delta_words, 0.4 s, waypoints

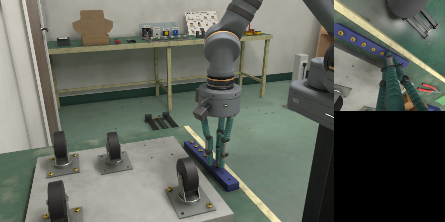R 121 393 665, 0 100 0, 100 0 10, 20. Base. Camera 1215, -1 36 93, 100 2 0

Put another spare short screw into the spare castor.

R down 7 ccw 1 B500499500
